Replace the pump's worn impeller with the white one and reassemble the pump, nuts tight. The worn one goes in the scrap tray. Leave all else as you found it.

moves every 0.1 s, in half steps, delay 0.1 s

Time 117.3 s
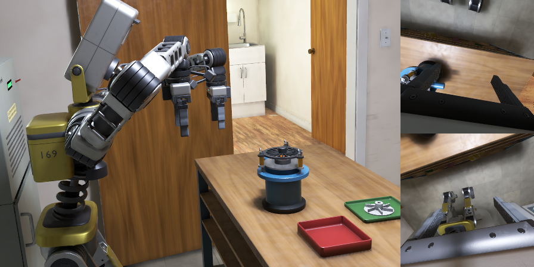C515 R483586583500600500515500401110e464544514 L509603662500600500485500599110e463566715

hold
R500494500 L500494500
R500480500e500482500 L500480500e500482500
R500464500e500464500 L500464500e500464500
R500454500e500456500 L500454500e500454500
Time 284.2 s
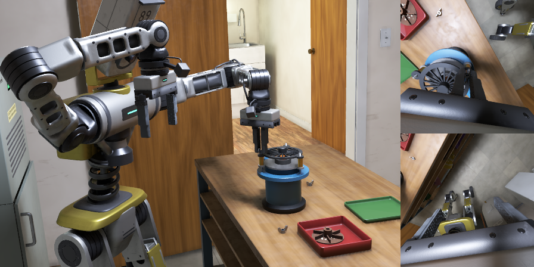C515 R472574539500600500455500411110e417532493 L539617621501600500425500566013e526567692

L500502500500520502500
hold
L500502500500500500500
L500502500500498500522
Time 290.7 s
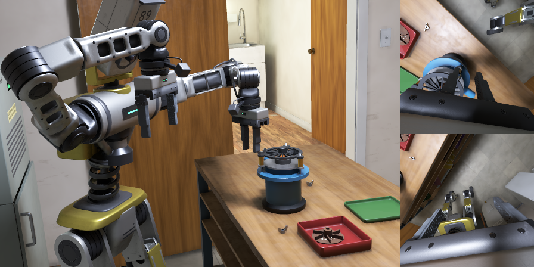C515 R472575538500600500455500411110e417532493 L531615623500600500437500577035e524567694

L519500533
L532502529
L537502522
L533500507
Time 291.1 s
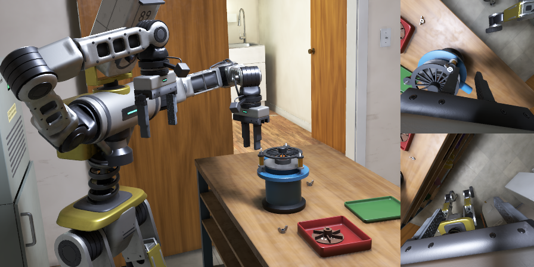C515 R472574538500600500455500411110e417532493 L534615629500600500437500577035e520568700

L527500492
L516500488
L509500495500500498500
hold
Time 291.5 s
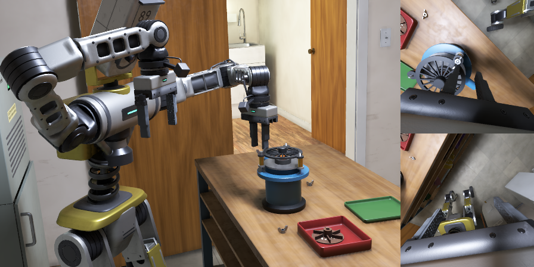C515 R472574538500600500455500411110e417532493 L539615629500600500437499577034e521568698

hold
L498490498
L499480494500500500496
L505476464500504500500
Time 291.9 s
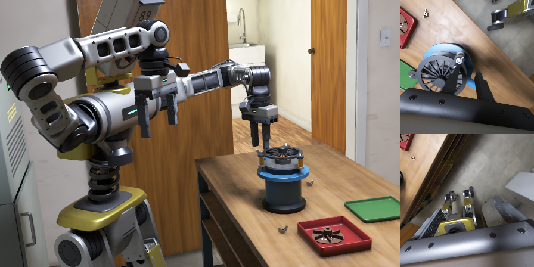C515 R472574539500600500455500411110e417532493 L540615629500600500437500578035e522568698

L510482431500506500500
L514496405500508500500
L516514395500510500500
L515538399500512500500e536502406
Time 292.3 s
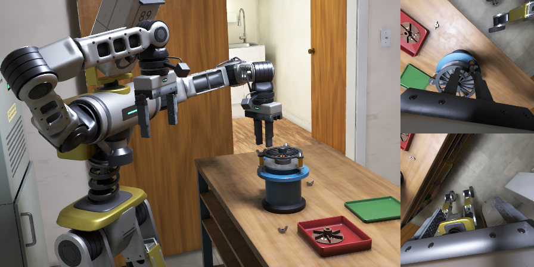C515 R472574538500600500455500411110e417532493 L542611616500600500440500580031e529565686

L516560407500512500500e527510413
L514578417498510500500
L513588427498510500500
L512596435498510498500
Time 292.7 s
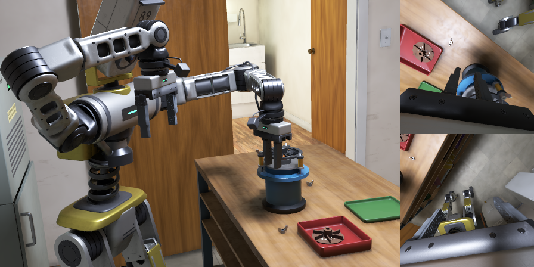C515 R472575538500600500455500411110e417532493 L545623595500600501447499585031e535568667

L509600443498512498500
L507600451500510500500
L508594459500510500500
L506570471
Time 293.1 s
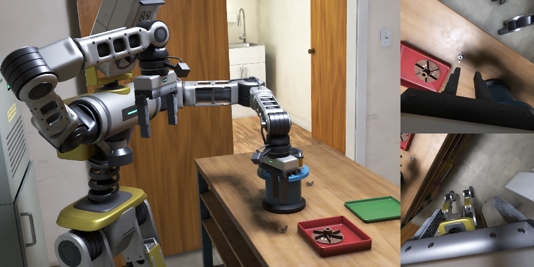C515 R472574539500600500455500411110e417532493 L547644582500600501453499589031e536578653

L505546482498504498500
L503522492
hold
hold
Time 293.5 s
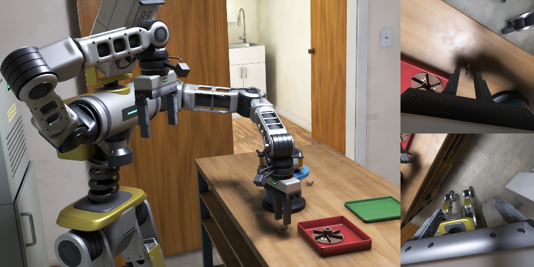C515 R472574539500600500455500411110e417532493 L548655578500600500457500590031e535584647

L498508500500502500500
L498518500500504502500
L498528502
L500534502500500500500
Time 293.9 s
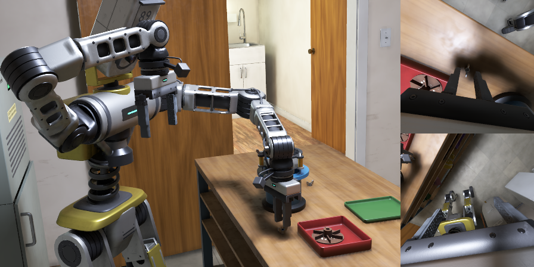C515 R472574539500600500455500411110e417532493 L547656578500600500458500591031e535585647

L500528500
L502514500500500500470
hold
L500502500
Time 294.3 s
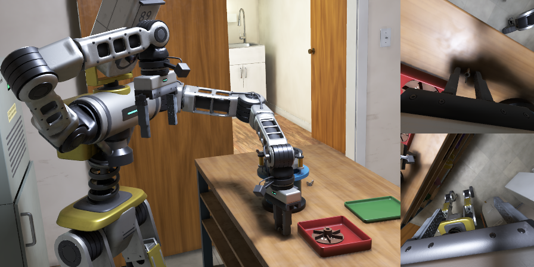C515 R472574538500600500455500411110e417532493 L548662578500600500458500591022e535587646

hold
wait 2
L500494500
L502486502500496500500
L508468513500470500500
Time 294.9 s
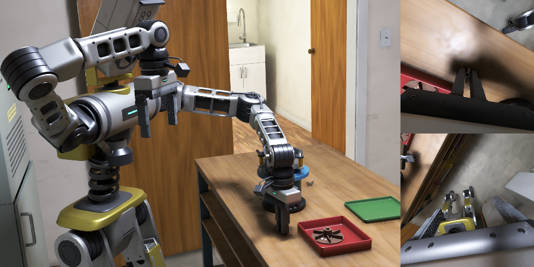C515 R472575538500600500455500411110e417532493 L548661578500600500458500591013e535587646

L514450526500442500500
L521430536500418500500
L522418542500404500500
L524412544500398500500e504452541
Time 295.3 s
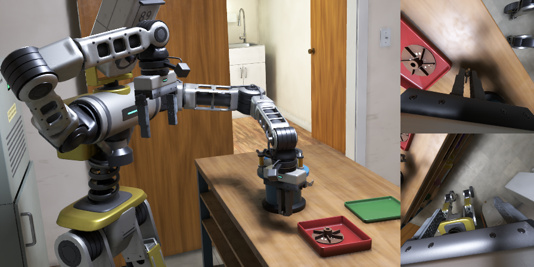C515 R472574539500600500455500411110e417532493 L551649584500600500421500561013e536582652

L524412542502398500500
L524414544502396500500
L526416544500396500500
L527418549500396500500
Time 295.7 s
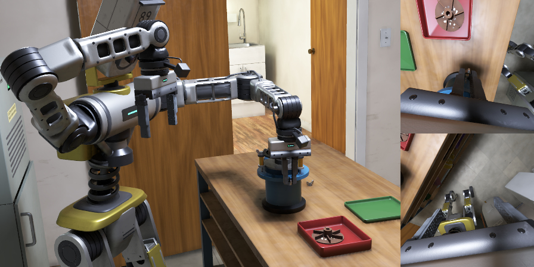C515 R472575538500600500455500411110e417532493 L556630594500600500401500488013e536573662

L528422553500398502500
L534434560500400500500
L535452562502406500500
L529478551502430500500
